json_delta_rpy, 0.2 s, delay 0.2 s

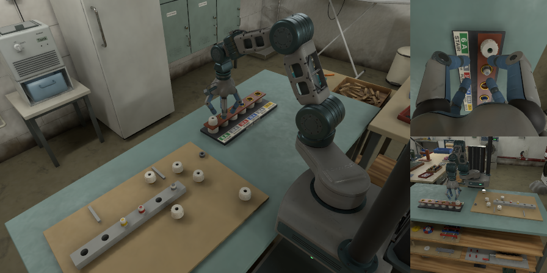R 601 -97 112, 0 0 -100, 71 -71 0, 56, tips 0 -37 157, 38 0 158, 0 38 157, -38 0 158. Base. Camera -38 634 771, 56 -53 -64, -72 -69 -4

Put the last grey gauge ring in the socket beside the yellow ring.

{"arm": {"position": {"x": -13.5, "y": 51.5, "z": 0.0}}}
